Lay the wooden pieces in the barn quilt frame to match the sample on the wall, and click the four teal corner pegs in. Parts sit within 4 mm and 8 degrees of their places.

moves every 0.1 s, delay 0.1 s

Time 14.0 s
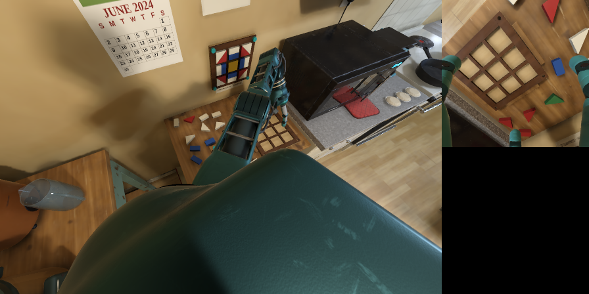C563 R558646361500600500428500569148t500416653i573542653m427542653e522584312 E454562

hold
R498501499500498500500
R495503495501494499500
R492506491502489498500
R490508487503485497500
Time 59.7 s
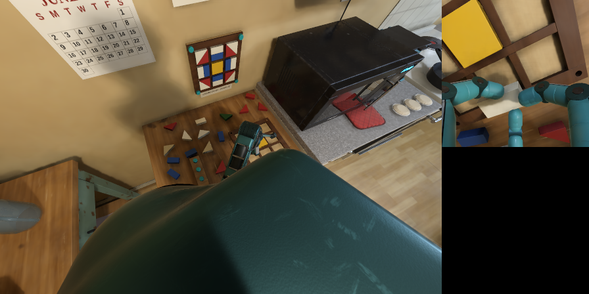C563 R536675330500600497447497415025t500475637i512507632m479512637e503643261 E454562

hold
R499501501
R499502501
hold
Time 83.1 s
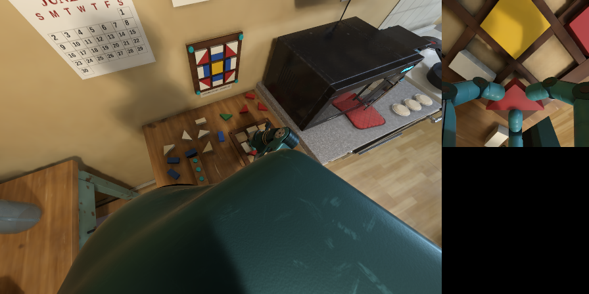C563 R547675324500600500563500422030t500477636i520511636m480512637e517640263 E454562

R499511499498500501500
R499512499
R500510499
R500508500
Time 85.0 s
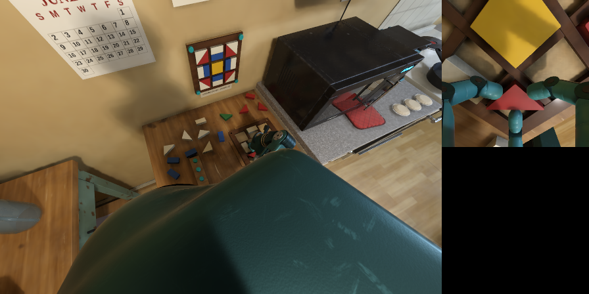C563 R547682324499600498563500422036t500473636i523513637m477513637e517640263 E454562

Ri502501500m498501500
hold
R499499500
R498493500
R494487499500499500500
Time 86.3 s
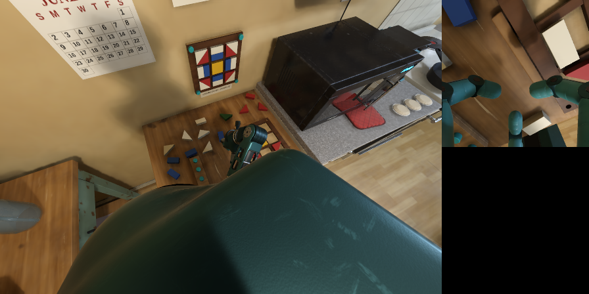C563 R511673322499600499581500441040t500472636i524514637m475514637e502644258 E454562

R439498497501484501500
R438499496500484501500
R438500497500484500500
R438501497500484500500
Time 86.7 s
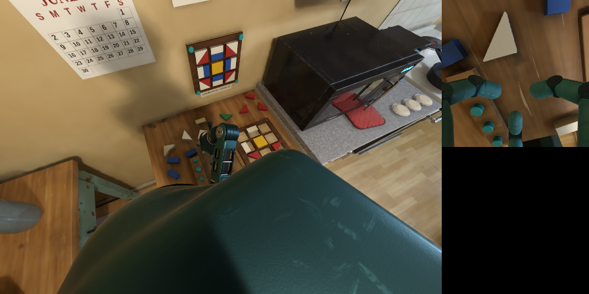C563 R485672321500600499592500462040t500472636i524514637m475514637e495645257 E454562

R438502497500484501500
R438503497500484501500
R439505498501485501500
R440506498501486501500
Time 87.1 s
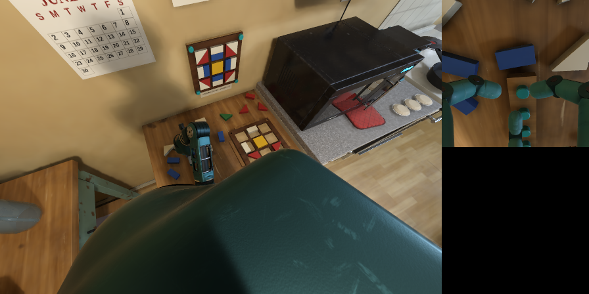C563 R456674320501600500599499486040t500472636i524514637m475514637e488645259 E454562

R444508498500488501500
R451510498500490501500
R464513499500493501500
R477513500501496501500
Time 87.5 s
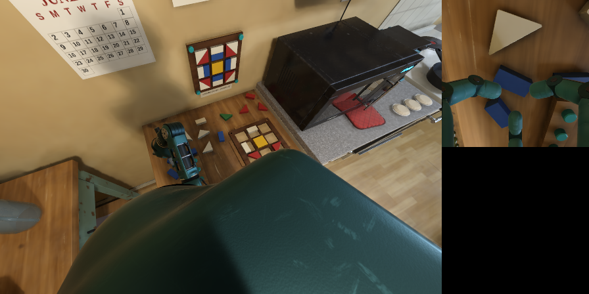C563 R439678319501600500600499499040t500472636i524514637m475514637e481643262 E454562

R489509500501498501500
hold
hold
hold
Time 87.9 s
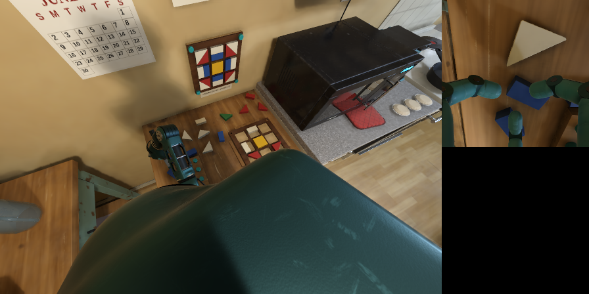C563 R436680319500600500600500500040t500472636i524514637m475514637e480643262 E454562

hold
R500507500
R500513499
R500513499
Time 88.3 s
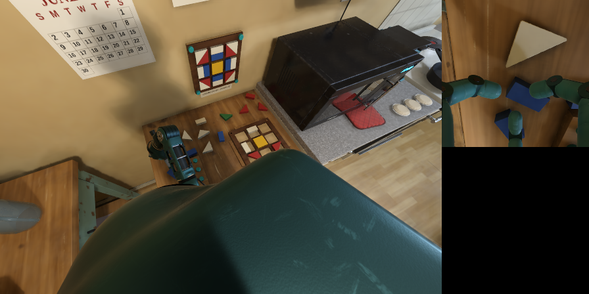C563 R436683318500600500600500500040t500472636i524514637m475514637e480643261 E454562

R500509500
R500505500
hold
hold
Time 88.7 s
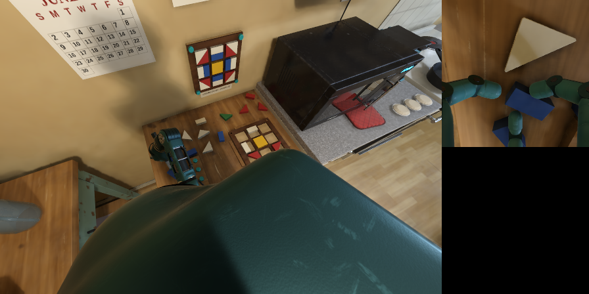C563 R436685318500600500600500500040t500472636i524514637m475514637e481644260 E454562

hold
R500499500t500506500i496497500m505497500
hold
Ri496497500
Rt500503501i496498500m504498500
Rt500500499i496498497m505497497
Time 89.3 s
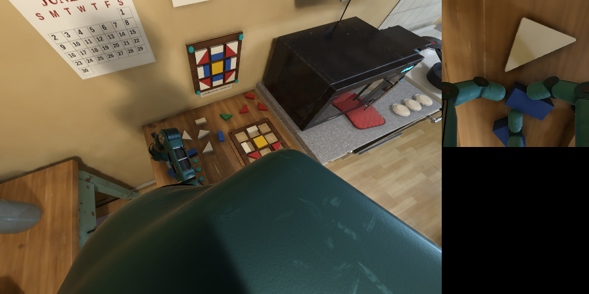C563 R436685318500600500600500500031t500478636i521512637m479512637e480644260 E454562

Rt500504496i490494493m510494493
Rt500508493i484491488m516491488
Rt500509494i482490487m518490487
Rt500505497
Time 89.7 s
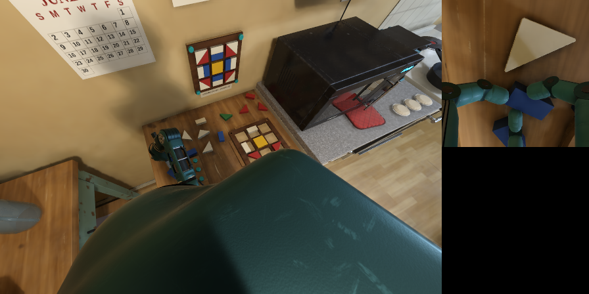C563 R436685318500600500600500500026t500485630i521512637m479512637e480644260 E454562

Rt500501500m517490487
Rt500498502i484491489m516491489
Ri485491490m515491490
Rt500497502i486492491m514492491
R500498500t500497501i488493492m512493492
R500491500t500497502i489494493m511494493
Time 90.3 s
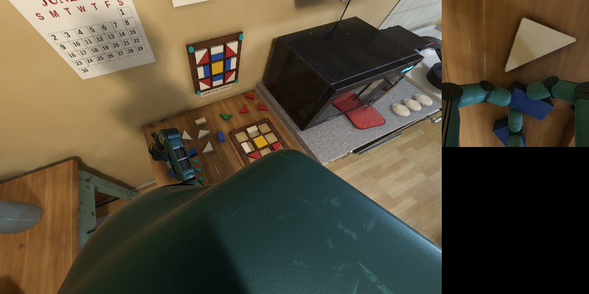C563 R436684318500600500600500500027t500483632i521512637m479512637e480643260 E454562

R502483501t500498501
R511478503500502500500t500501500i488493492m512493492
R522477506499506500500i487492491m513493491
R537480510499511500500t500502499m513492491
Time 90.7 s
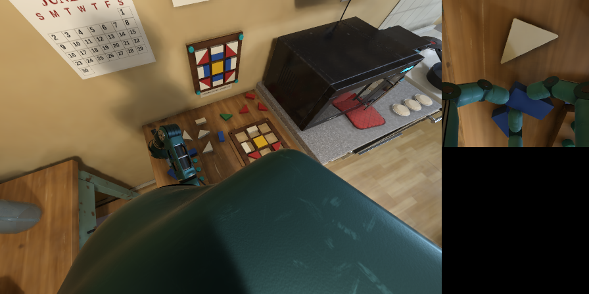C563 R442675320500600500600500495027t500483633i521512637m479512637e481643262 E454562

R551485514500516500500
R561490517500519500500
R564492518500520499500t500499500
R565494518500520499500m513493491
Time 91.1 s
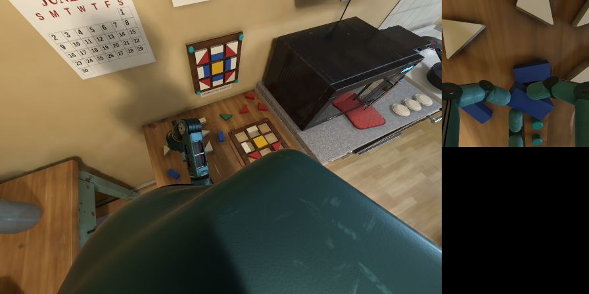C563 R464671326499600500596501472027t500484632i521512637m479512637e489644263 E454562

R565496518500520499500i488493492m512493492
R566498519500520499500i487493492
R565499519500520499500i487492491m513492491
R565499518500519499500t500501500
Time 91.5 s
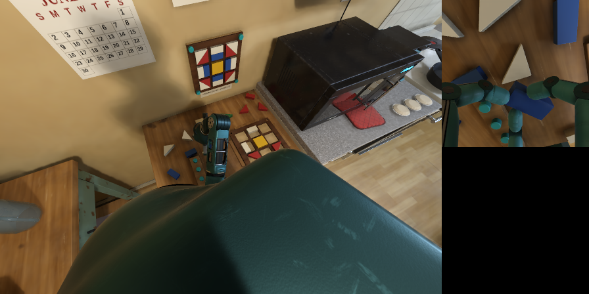C563 R491670334499600500584501445027t500483632i521512637m479512637e497642266 E454562

R566499518500519499500
R566500518500518499500i486492491
R566501519500517499500
R565502519500515499500i487492491
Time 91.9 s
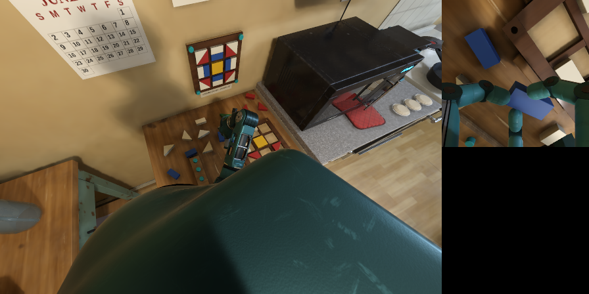C563 R519670341499600500567500425027t500484632i521512637m479512637e508638272 E454562

R565502518500514499500t500499500
R565503518501514499500i487493492m512493492
R564503518501513499500i488493492
R559504517501511499500
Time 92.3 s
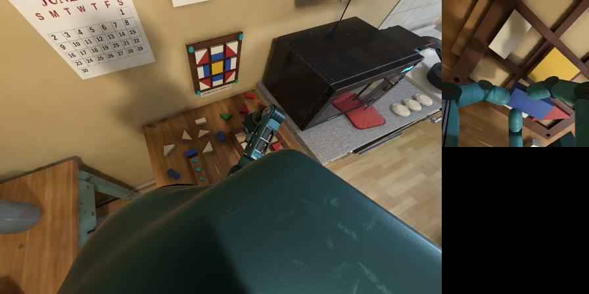C563 R549672349499600500549500413027t500483632i521512637m479512637e521630279 E454562

R553505515500509499500i487492491m513492491
R540507512500507499500t500501500
R528507509501504499500
R514505505501502499500i486492491
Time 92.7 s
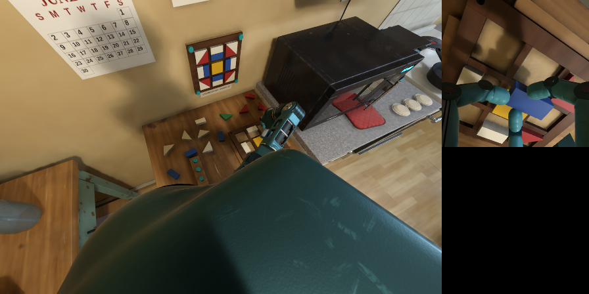C563 R565675353499600500541500409027t500484632i521512637m479512637e531620285 E454562

hold
Ri487492491
Rt500499500
Ri487493492m512493492
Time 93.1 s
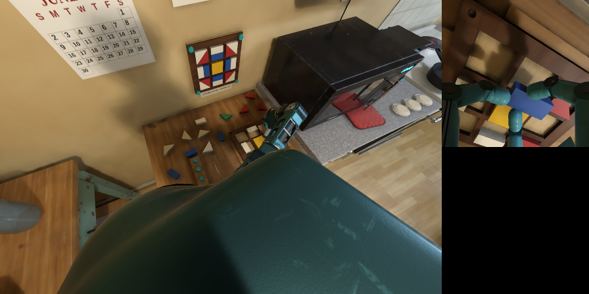C563 R565675354500600500540500408027t500484632i521512637m479512637e532619286 E454562

hold
R500502500501500500500
R501506501503500501500m513492491
R501509501504500502500t500501500i487492491
R501509500504500502500
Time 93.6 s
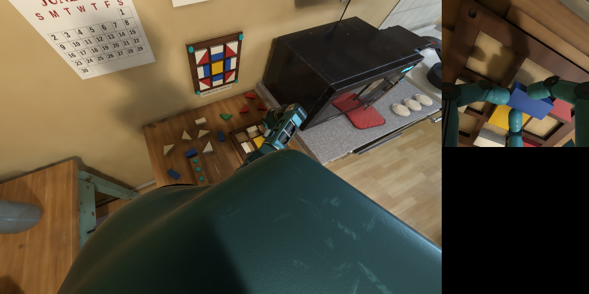C563 R565676354499600502540503409027t500483632i521512637m479512637e532620285 E454562

R501508500i486492491
R500507500
R500504499i487492491
R500502498t500499500
